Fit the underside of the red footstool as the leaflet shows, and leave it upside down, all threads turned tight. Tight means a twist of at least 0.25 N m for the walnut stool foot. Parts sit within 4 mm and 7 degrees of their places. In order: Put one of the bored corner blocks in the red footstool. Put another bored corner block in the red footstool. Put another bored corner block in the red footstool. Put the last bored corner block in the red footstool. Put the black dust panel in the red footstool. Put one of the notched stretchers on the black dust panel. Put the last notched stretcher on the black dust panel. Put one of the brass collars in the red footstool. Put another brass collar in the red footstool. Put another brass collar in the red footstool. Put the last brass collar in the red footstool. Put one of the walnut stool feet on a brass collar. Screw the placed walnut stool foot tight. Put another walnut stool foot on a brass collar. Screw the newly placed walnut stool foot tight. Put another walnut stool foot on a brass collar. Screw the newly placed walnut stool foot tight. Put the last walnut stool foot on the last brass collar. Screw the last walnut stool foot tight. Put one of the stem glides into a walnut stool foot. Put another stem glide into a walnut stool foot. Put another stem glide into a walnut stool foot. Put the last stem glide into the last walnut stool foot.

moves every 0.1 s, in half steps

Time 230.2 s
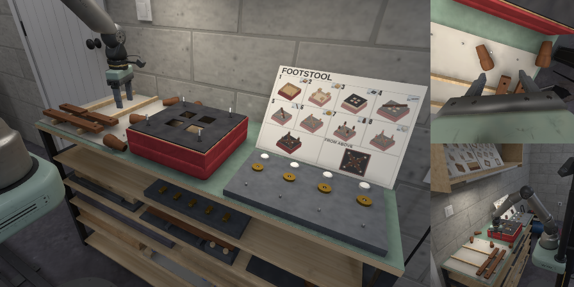C530 R410583469500600500485500401073e376464412

R405504540500518500500
R403504539500518500500
R404506541500516500500
R404506541502516501500
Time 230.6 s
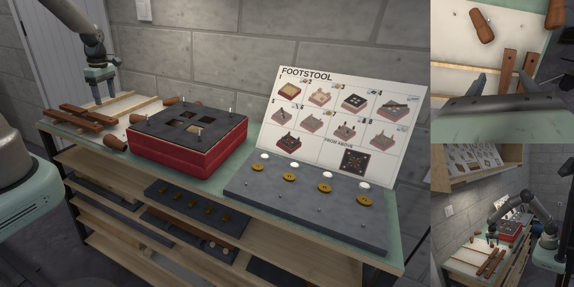C530 R388584479500600500471500404073e364466414

R405506540502518501500
R405504540500518500500
R405504540500516500500
R405506540500516500500
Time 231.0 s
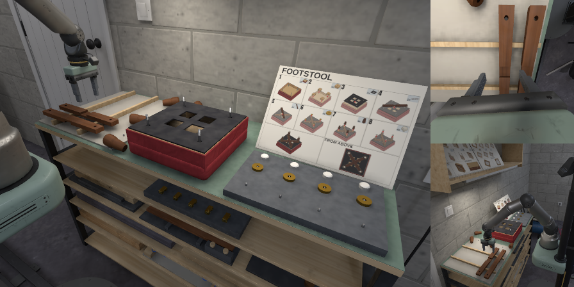C530 R367585488500600500459500409073e353471417

R410506538500516500500
R429504529502514501500
R453502520502508501500
R478500510499504502500
